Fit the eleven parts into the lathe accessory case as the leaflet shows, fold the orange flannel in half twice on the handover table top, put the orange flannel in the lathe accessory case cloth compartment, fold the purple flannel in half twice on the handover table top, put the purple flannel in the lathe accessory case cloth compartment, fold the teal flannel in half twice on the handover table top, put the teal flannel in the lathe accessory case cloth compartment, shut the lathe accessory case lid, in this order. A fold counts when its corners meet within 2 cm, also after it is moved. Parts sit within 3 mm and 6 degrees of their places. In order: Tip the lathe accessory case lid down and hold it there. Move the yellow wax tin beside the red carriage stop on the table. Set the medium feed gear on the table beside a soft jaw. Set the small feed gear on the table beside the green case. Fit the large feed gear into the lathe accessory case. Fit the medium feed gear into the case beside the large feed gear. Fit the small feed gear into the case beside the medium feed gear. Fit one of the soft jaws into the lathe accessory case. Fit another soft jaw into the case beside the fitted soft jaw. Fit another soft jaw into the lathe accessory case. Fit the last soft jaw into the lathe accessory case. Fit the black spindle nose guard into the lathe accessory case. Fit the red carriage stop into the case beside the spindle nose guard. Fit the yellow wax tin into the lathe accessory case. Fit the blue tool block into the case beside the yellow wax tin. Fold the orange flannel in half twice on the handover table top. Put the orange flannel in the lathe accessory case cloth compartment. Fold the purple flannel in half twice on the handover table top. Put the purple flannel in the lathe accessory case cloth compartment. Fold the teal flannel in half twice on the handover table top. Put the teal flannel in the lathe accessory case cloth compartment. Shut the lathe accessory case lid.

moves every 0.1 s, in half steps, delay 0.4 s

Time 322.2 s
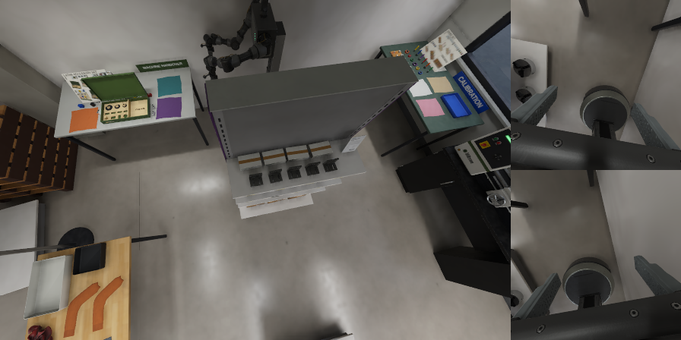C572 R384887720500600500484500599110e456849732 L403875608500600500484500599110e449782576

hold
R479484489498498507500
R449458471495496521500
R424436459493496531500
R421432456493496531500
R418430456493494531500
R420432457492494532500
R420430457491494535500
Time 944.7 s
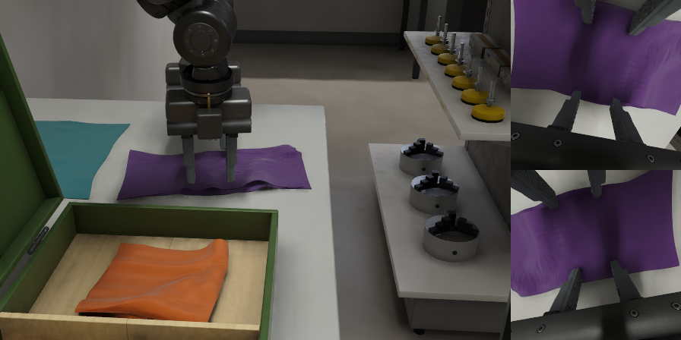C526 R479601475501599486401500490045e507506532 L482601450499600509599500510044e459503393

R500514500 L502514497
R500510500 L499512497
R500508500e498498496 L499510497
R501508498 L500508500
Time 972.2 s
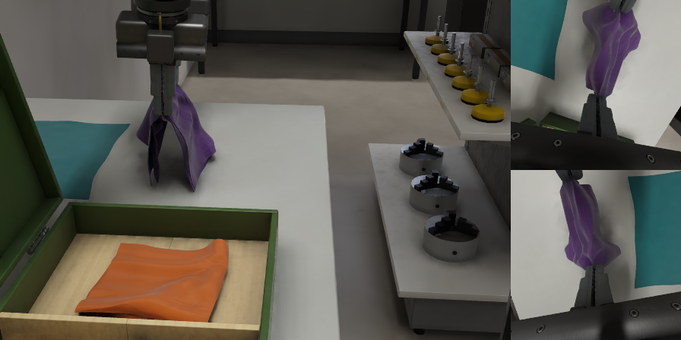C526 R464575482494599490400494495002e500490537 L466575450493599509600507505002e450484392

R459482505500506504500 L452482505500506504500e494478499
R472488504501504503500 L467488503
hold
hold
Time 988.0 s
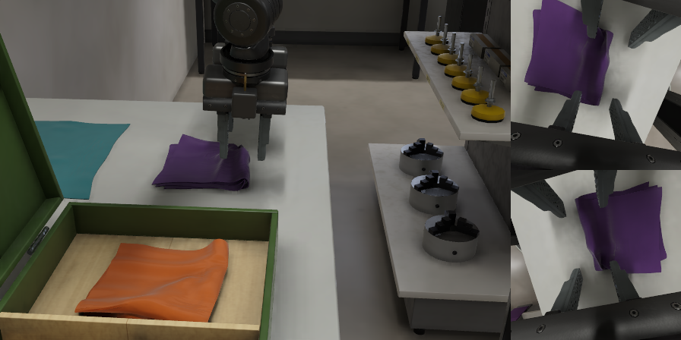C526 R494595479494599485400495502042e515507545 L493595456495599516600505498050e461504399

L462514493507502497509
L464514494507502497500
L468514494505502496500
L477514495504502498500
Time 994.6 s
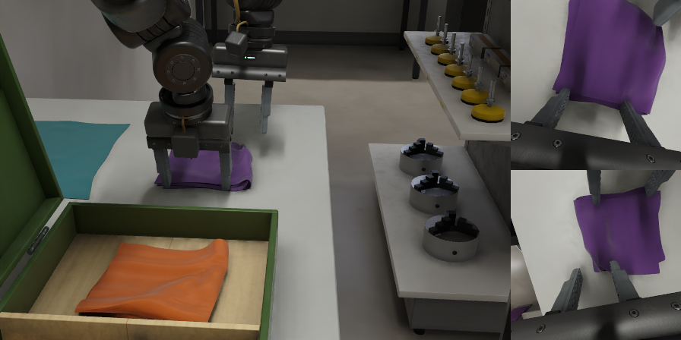C526 R494595479494599485400494502042e515507545 L477605453502596527600500492076e459504384

L507506497498502499504
L507506497
L507506497
hold
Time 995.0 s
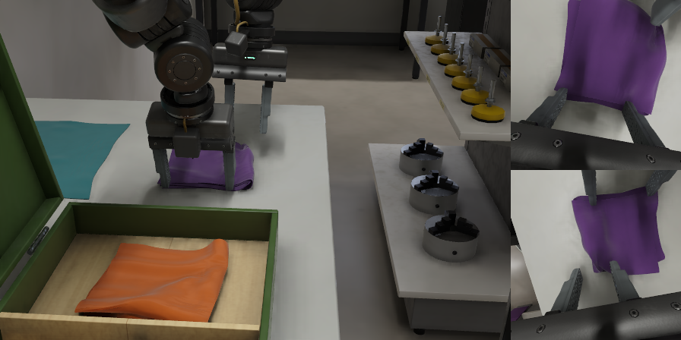C526 R494595479494599485400495502042e515507545 L477605453502596527600500492083e459504385

hold
hold
hold
L504498498
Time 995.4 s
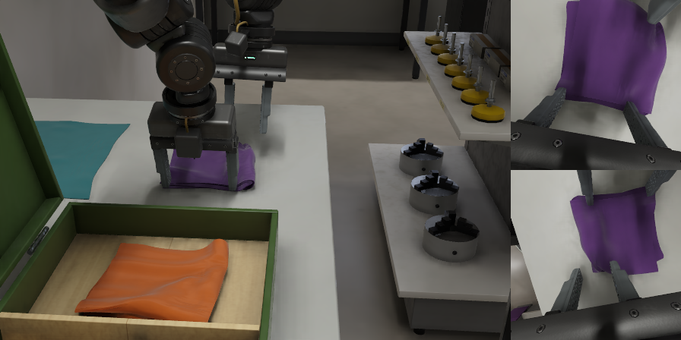C526 R494595479494599485400495502042e515507545 L478605453503596526600500491086e459504385

L504488498
L502480501500500500500
L500476500
L503476499
L506478501499500502488
L517482503498498503500
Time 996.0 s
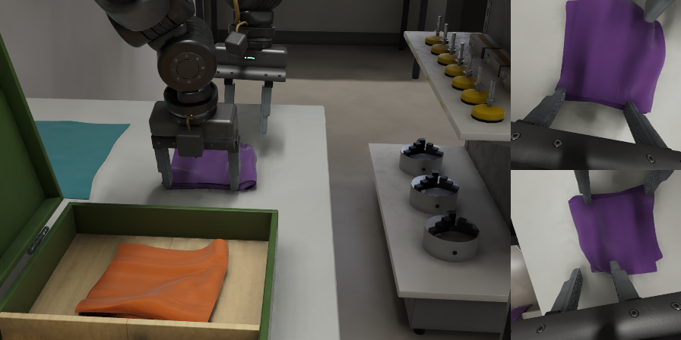C526 R494595479494599485400495502042e515507545 L479605453503596526600499491087e458504384

L529486506495496504477
L538488507493494503500
L540490508492494505489
L540490508492494505500e509502546
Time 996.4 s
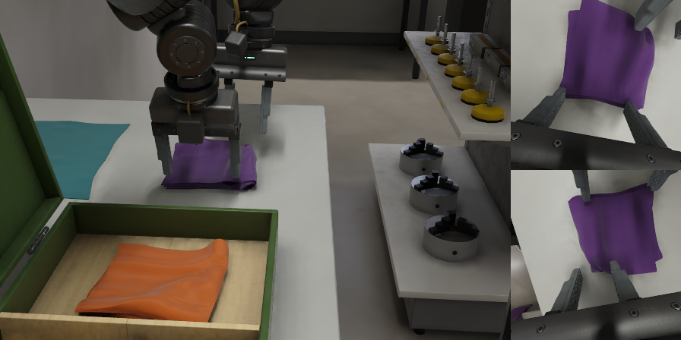C526 R494595479494599485400495502042e515507545 L479600453502597526600500491087e457502384

L541490509492494505489
L540490508491494504500
L537492504492496502500
L524494503494498501500
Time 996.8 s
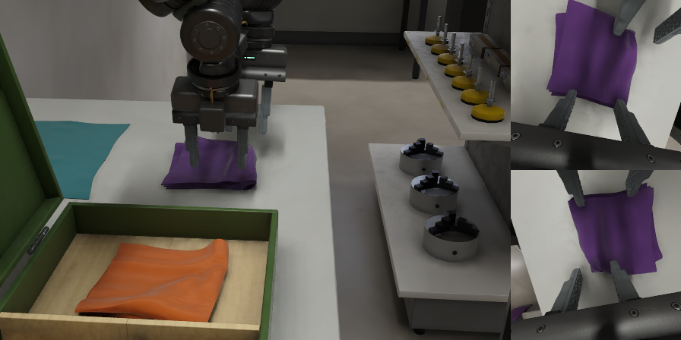C526 R494595479494599485400495502042e515507545 L486597454499597522600502494053e458503389

hold
hold
L500500500
R497500501500500500510 L500502500500500500486
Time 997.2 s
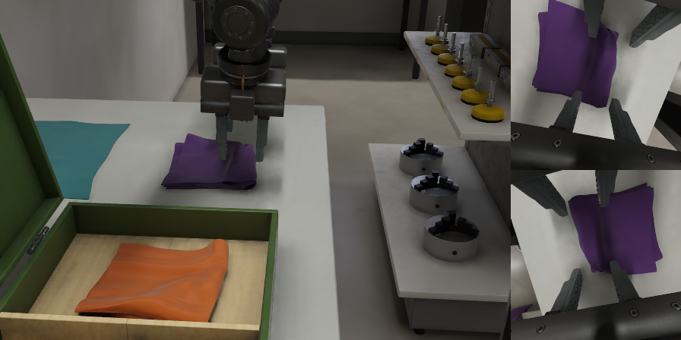C526 R494595479494599485400495502042e515507545 L494595456495598517600505498042e461503399

R491504504497506498500 L499506502
R481510507495510497515 L497512501499500497475
R475514510493514496500 L496516500500500496500
R473512509493514496510 L496518500501498494485
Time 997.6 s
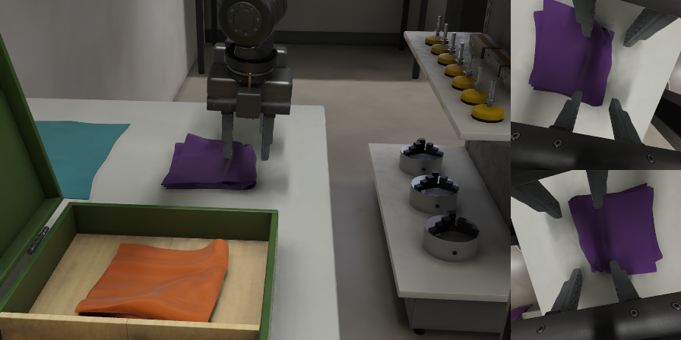C526 R494595479494599485400495502042e515507545 L495595456495599516600505498042e461504400

R473510509495516497500 L496518500500500496500
R474510507494516499509 L496518500500500496500
R477512507494514499500 L498516499
R479514508494512499500 L498516499
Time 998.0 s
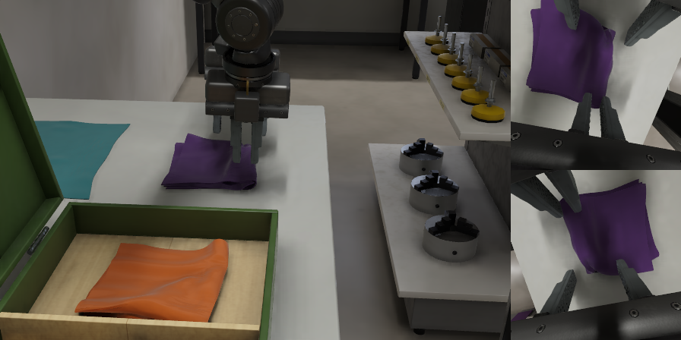C526 R491597480495598482400497508061e516508546 L495597456497599516600504498014e462505399

R485516505496508500500 L500516500
R493518503498504499500 L500518500
R497518501 L500516500
R498518499 L500514500
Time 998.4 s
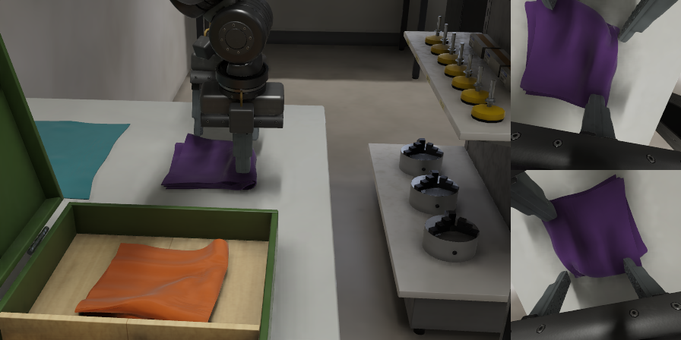C526 R486599481495597478402499518080e517508546 L494601456500599516600501499000e462506397

R500518500 L500510500
R501516498 L501508498498500499500
R500512500
R500508500500500500503
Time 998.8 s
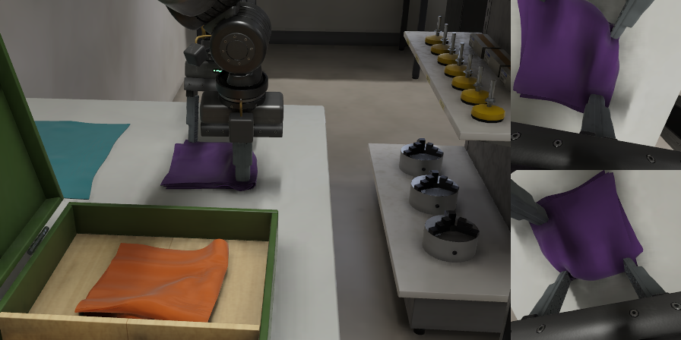C526 R484602482495597476402501522080e518510545 L494604456500599516600500499000e463508397

R500504500500498500500
R498504499500496500500
R497504498
R497504498500494500504
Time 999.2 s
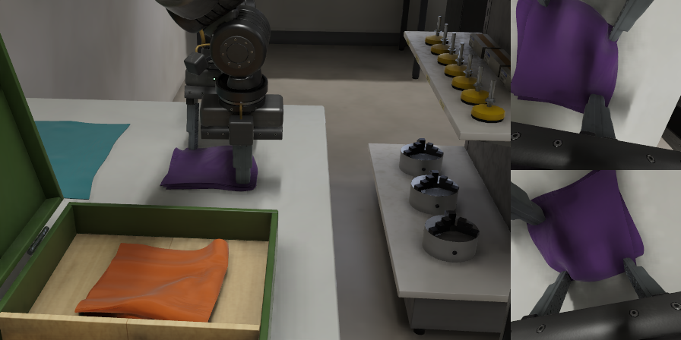C526 R484605482495597476402500522080e519511544 L494605456500599516600500499000e464509397

R497504498500494500500
R498504499501494498500
R498504499501494498500
R497504498500494500504
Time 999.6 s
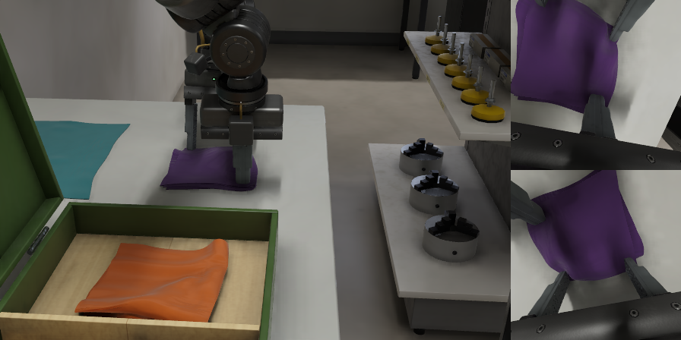C526 R483605482495597476402500520083e518511544 L494605456500599516600500499000e464509397

R497504498498494499500
hold
R499504497500496500500
R499500497
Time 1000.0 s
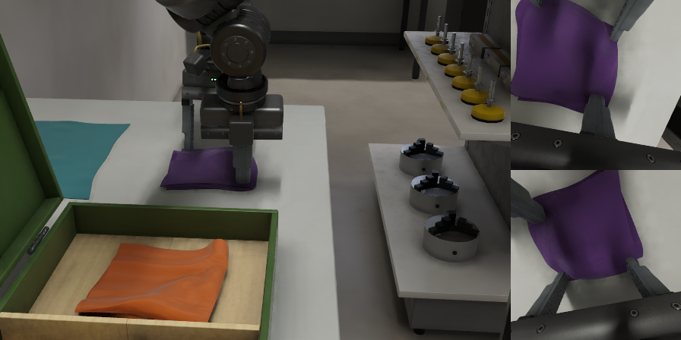C526 R483605482497597476401500516087e517511543 L494605456500599516600500499000e464509397

R498494499 L501504498
R498486499 L501500498
R500478500 L501494498
R500474500 L498486499
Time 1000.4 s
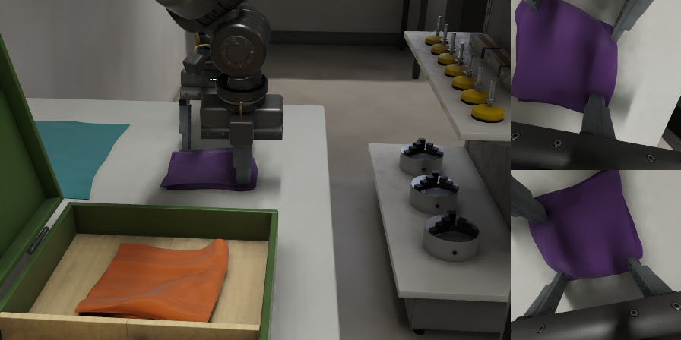C526 R483605481497597476401500514091e517510543 L494605456500599515600500499000e464509397

R502474501 L498480499e489484503
R506478499502498501488 L500478500
R515482498503496502500 L502476501
R524486496505494503481 L502478501500500500514
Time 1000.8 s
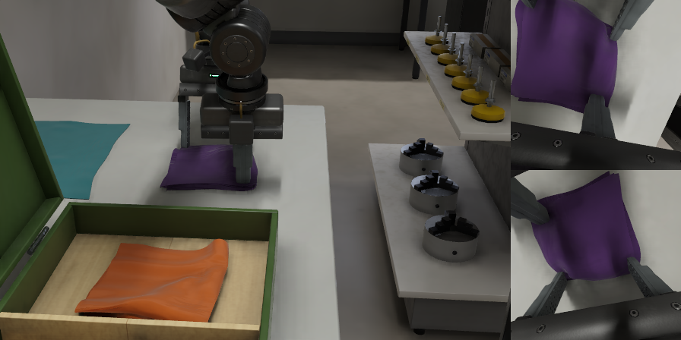C526 R482603481497597476401500513091e516509544 L494604456500599515600500499000e464508397

R531490496505492503500e500494504 L503482499501500503500
R533492492505492503488e498496503 L507486500500500504528
R533494492506492501500 L510488499500500504500
R535494493508492503488 L509490501500500504519
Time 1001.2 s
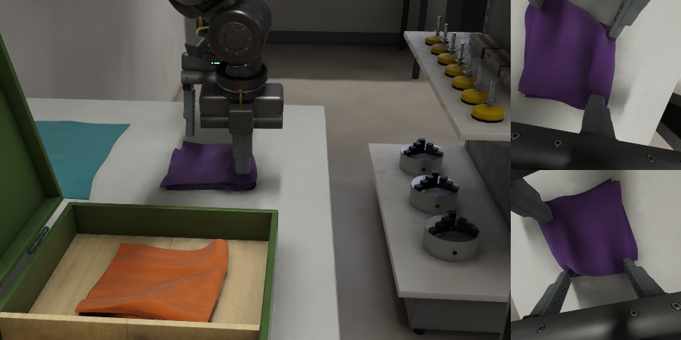C526 R484598481497597477401499512079e516508545 L494600456500599515600500499000e462506398

R535492493507492504500 L509490501501500506500
R534494495505494503500 L509490501
R521496497503496502500 L507494500501500503500
R508498498
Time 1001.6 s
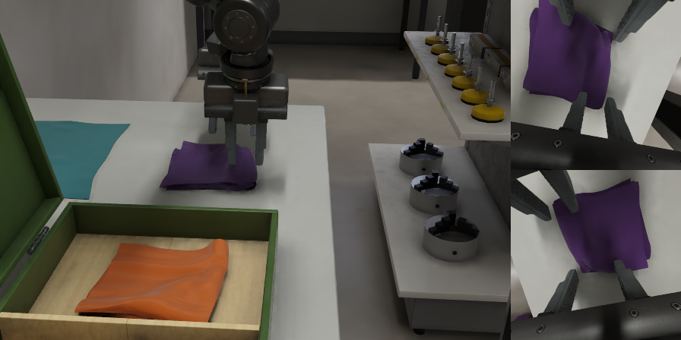C526 R490596480496598481400497506054e516507546 L495597456498599515600502499028e461505399

hold
L498500499
hold
hold
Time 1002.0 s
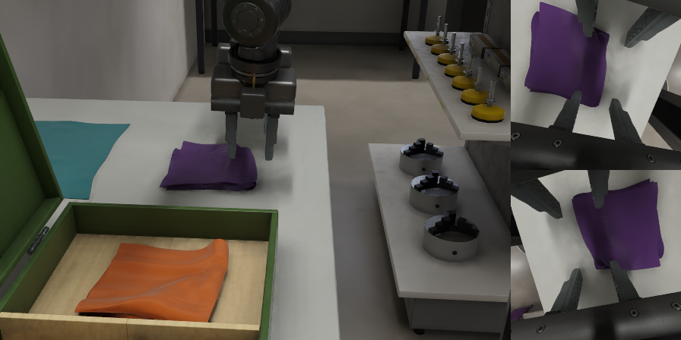C526 R496595479494599484400494502042e516508546 L496595456495599516600505499042e462504401

R501510498500498500500 L503510499500498500500
R501520498500494500500 L504520498500494500500
R501526498500492500500 L505528496500492500500
R499526497500492500500 L502526497500494500500
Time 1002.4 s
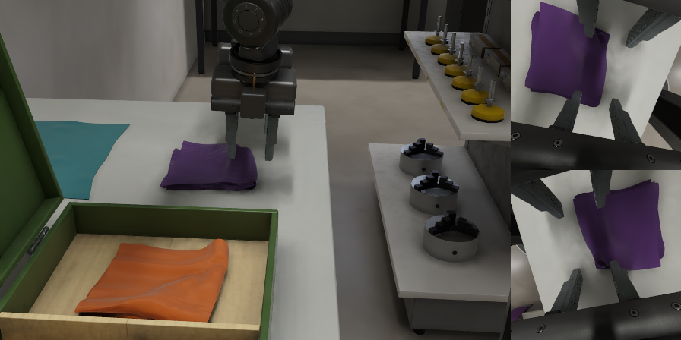C526 R496595479494599484400494501042e516508546 L496595456495599516600505499042e462505401

R499526497500494500500 L502526497500494500500
R501524498500494500500 L501522498500494500500
R501520498 L501520498
R501516498 L503516499500498500500
